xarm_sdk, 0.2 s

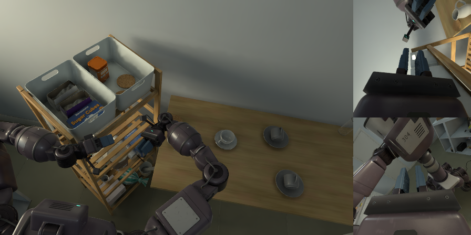R 470 -158 419, -91 41 -5, 37 77 -52, 18. L 454 -25 483, 64 -75 -12, 25 36 -90, 18. Camera 0 -292 1402, 56 1 -83, 16 -98 9
right.set_servo_cartesian([469.5, -158.2, 419.1, -95.2, -58.6, 70.2])
right.set_gripper_position(164)
left.set_servo_cartesian([453.7, -25.0, 483.1, -97.8, 24.6, -142.8])
left.set_gripper_position(165)

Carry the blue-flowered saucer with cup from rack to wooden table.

right.set_servo_cartesian([475.8, -139.5, 394.3, -88.4, -50.6, 61.6])
left.set_servo_cartesian([456.4, -27.2, 446.5, -94.5, 19.7, -138.5])
